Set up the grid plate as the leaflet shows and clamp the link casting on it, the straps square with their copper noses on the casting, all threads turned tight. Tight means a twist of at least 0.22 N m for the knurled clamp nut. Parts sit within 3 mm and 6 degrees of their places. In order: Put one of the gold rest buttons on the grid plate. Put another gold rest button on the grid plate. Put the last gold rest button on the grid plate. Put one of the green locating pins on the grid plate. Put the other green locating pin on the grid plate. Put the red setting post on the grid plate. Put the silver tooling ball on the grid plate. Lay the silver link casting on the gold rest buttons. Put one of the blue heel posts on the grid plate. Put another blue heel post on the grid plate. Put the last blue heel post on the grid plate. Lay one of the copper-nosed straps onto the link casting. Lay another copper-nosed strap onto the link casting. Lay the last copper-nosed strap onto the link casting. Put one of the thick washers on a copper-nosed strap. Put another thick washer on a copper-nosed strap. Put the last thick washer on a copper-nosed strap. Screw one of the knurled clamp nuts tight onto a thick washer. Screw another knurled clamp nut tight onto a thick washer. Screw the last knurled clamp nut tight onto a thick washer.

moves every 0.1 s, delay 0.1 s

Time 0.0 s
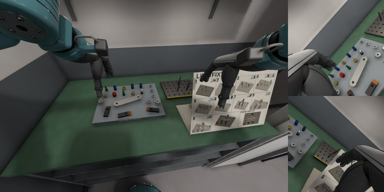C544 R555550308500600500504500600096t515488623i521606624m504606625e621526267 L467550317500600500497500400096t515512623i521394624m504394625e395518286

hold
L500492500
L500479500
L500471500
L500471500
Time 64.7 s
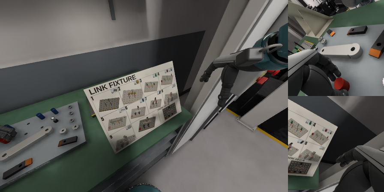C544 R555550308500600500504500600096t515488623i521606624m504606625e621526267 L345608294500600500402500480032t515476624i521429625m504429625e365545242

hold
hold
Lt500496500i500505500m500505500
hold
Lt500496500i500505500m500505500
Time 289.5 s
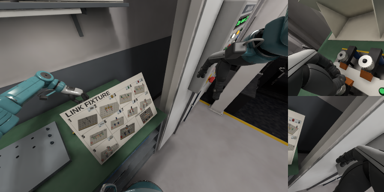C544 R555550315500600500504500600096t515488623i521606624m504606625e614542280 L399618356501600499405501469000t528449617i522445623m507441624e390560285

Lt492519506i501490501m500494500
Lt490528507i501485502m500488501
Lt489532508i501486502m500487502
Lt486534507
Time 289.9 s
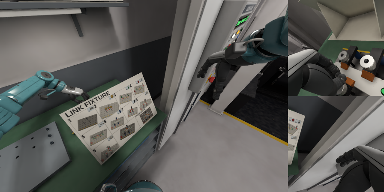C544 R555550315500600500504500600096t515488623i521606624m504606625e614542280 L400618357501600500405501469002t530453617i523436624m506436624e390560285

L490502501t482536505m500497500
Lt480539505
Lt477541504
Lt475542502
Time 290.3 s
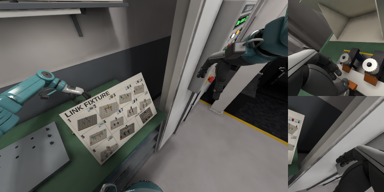C544 R555550315500600500504500600096t515488623i521606624m504606625e613542280 L401617357502600500405502469019t529462619i524428626m506428625e389560285

Lt473542501
Lt472542499
Lt470540498
Lt492500499
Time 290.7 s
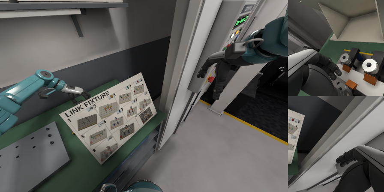C544 R555550315500600500504500600096t515488623i521606624m504606625e614542280 L398617357500600500406500467057t506499623i524428626m506428625e390560285

Lt509479503
Lt514476503
Lt511484501
hold
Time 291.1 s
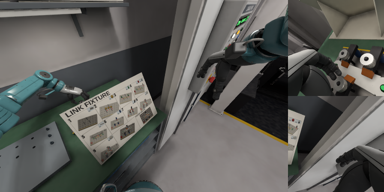C544 R555550315500600500504500600096t515488623i521606624m504606625e614542280 L398617357500600500405500468044t510486625i524428626m506428625e390559285

Lt502497500
L500500500500494500500
L499500500500480500500
L499500499500467500500e467496465
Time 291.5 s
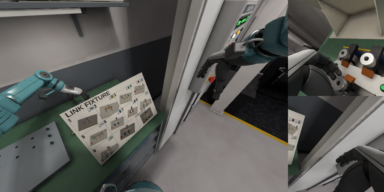C544 R555550315500600500504500600096t515488623i521606624m504606625e614542280 L398618357500600500406500465037t515479624i524428626m506428625e389560284

L500499499500460500500
L501500499500458500500
L501500499501459499500
L500500500501461499500
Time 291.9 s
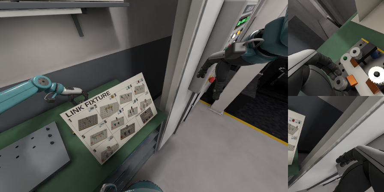C544 R555550315500600500504500600096t515488623i521606624m504606625e614542280 L398618357499600499438498422036t515479624i524428626m506428625e377557271

L500499500501462499500
L501500500500461500500e498504494
L501500499500459500500
L500500500500456500500
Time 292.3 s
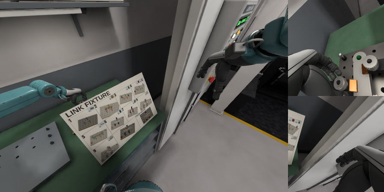C544 R555550315500600500504500600096t515488623i521606624m504606625e614542280 L398618357500600499489499401036t515479624i524428626m506428625e374556265

L499499501501453500500
L500500501501463500500
L500500500500482501500
hold
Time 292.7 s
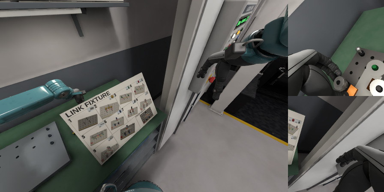C544 R555551315500600500504500600096t515488623i521606624m504606625e614542280 L398618357500600500550500413036t515479624i524428626m506428625e377560270

L499500500500500500500
hold
L500500500500500500500i500502500
Lt500494500i500507500m500505501
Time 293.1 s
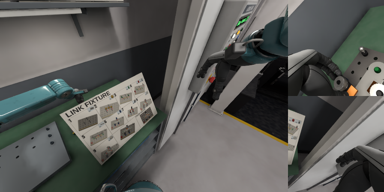C544 R555550315500600500504500600096t515488623i521606624m504606625e614542280 L398618357500600500551500414036t515479624i524428626m506428625e378560270

Lt500488500i500506500m500511501
L500500501500512500500i500506500m500511500
L500500501500531500500t500495500m500506500
L499500500500542500500t501493498i500505499m500503498
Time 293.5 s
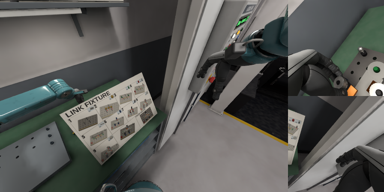C544 R555551315500600500504500600096t515488623i521606624m504606625e614542280 L398618357500600500545500411022t515472625i524434626m506436626e377560269

L500501500500543499500t501480493i499510497m500508496
L501500501500541499500t502470487i498516494m499512493
L501499501500540500500i497517494
L501499501501539500500t499474490i497516495m500510496
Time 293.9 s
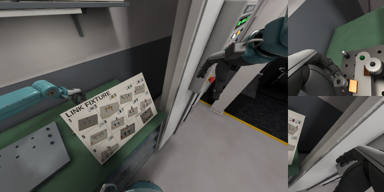C544 R555550315500600500504500600096t515488623i521606624m504606625e614542280 L397618357500600499480499402018t519469624i525434626m505439624e374557265

L502499501501540500500t497470487i497519493m501511496
L503499501500543500500t493469486m501509496
L504499500499544500500t490470487i498520493m501507497
L505499499499543500500t492472488m500503498
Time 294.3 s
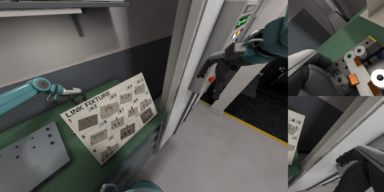C544 R555550315500600500504500600096t515488623i521606624m504606625e614542280 L397618357499600500430500429015t522468624i524432626m506444623e381560274

L506499498499540500500t496476490m500501500
L506499496499527500500t505481493i497520494m500500501
L504499494498512500500t510487496i498516495m500503499
Lt510493499i498511497m500504499
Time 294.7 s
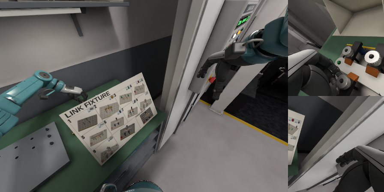C544 R555551315500600500504500600096t515488623i521606624m504606625e614542279 L398618358500600502406501465000t506457619i524439625m506445623e390560284

Lt510497501i499508498m500501500
L500500492t509498501i499507498m500499501
L500500492498500501500t509502502i500504499m500496501
L499501492498497501500t507511503i500496500m500489502
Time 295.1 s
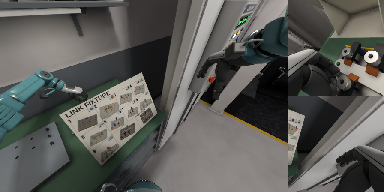C544 R555551315500600500504500600096t515488623i521606624m504606625e614542279 L398618359501600502406501467002t506459621i524438626m506446623e392560286

L498501493498493500500t509517503i500490500m500484502
L498501493498488500500t510519503i500490500m500486502
L499501496499474500500t510515501i500492499m500492500e472499470
L499501498499461501500t505506500i500497500
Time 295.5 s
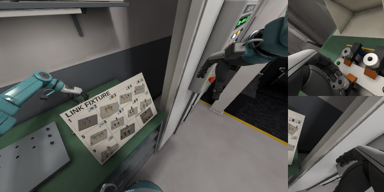C544 R555550315500600500504500600096t515488623i521606624m504606625e614542280 L398618358500600500409500458029t512474624i524430626m506431625e388561282

L500501498499457500500t501501500
L501500498500458500500i500501500
L501500498501460500500t499498500i500501500
L501501499501461499500
